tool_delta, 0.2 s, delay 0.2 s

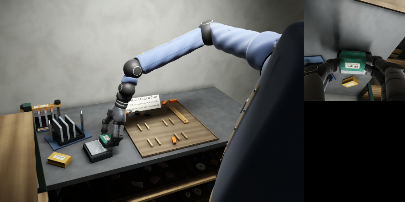R -171 741 1004, -32 92 -20, 52 -1 -85, 62, tips 0 -47 176, 15 37 177, -15 37 177. Camera 1654, 3 46 89, 100 -5 0

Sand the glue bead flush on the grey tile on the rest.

R502511503500500500485t500521497i500484497m500485497
